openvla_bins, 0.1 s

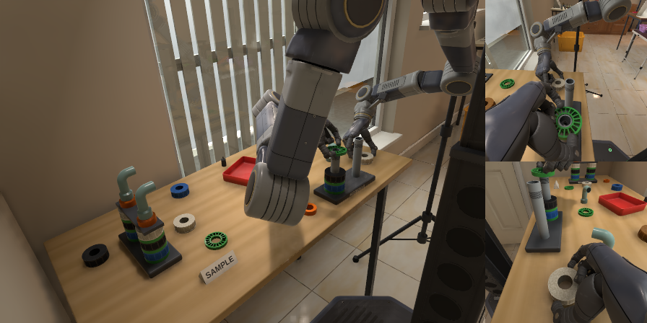R 415 -15 1060, 28 95 -14, -93 24 -27, 40, tips 15 9 118, 15 83 117, 6 44 74, -10 40 66, -21 39 60. L 258 -28 845, 62 78 11, -48 48 -73, 31, tips 17 -16 110, 15 -78 111, 6 -45 62, -10 -43 56, -22 -42 51. Base. Camera 534, -9 -88 -46

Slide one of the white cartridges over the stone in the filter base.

128 128 128 128 128 128 84 128 128 131 128 128 131 128 128 127 128 128 128 128 128 127 128 128 128 128 128 128 42 128 128 128 128 128 128 128 128 128 128 128 128 128 128 128 128 128 128
